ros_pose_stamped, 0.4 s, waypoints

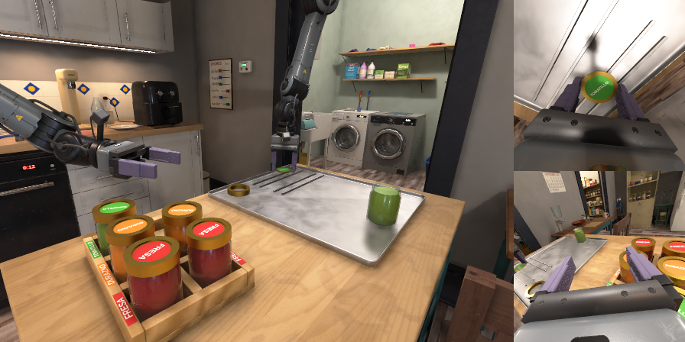R 240 4 173, 66 75 -10, 75 -66 0, 94. L 58 467 49, 0 0 -100, -72 -69 0, 63. Base. Camera 809 -110 330, -81 50 -30, 52 86 1
right_pose: {position: {x: 0.2399, y: 0.0035, z: 0.1730}, orientation: {x: -0.675, y: -0.305, z: -0.612, w: 0.277}}
right_gripper: {position: 0.0937}
left_pose: {position: {x: 0.0577, y: 0.4674, z: 0.0493}, orientation: {x: 0.920, y: -0.391, z: 0.000, w: 0.001}}
left_gripper: {position: 0.0635}
base: {forward: 0.0000, left: 0.0000, turn_left: 0.000}

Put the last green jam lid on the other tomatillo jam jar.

right_pose: {position: {x: 0.2405, y: 0.0034, z: 0.1731}, orientation: {x: -0.675, y: -0.305, z: -0.612, w: 0.277}}
left_pose: {position: {x: 0.1944, y: 0.4741, z: 0.0888}, orientation: {x: 0.988, y: -0.156, z: 0.001, w: 0.001}}
left_gripper: {position: 0.0549}
